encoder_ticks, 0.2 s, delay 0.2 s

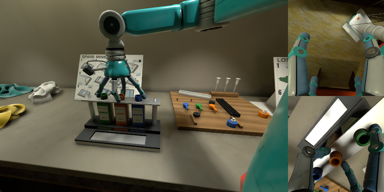R joints 73 62 -74 102 88 -83 109, 459 -274 946, -1 -3 -100, 60 -80 1, 34, tips 0 -23 122, 83 0 118, 0 25 122, -83 0 118. L joints 88 78 -44 114 -61 114 -25, 347 300 1223, 0 0 -100, 0 -100 0, 126, tips 0 73 123, 73 0 123, 0 -73 123, -73 0 123. Torso joints 478. Base. Head -46 23. Camera 141 -66 1107, 64 -66 -39, -72 -70 0
2878,2749,1204,3213,3046,1103,3285,34,0,-23,122,83,0,118,0,25,122,-83,0,118,3055,2933,1545,3345,1358,3350,1768,126,0,73,123,73,0,123,0,-73,123,-73,0,123,478,0,0,2048,1529,2311

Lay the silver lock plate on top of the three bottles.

2873,2751,1204,3214,3042,1110,3284,64,0,-39,123,96,0,108,0,38,123,-97,0,108,3055,2933,1545,3345,1358,3350,1768,126,0,73,123,73,0,123,0,-73,123,-73,0,123,478,0,0,2048,1531,2311
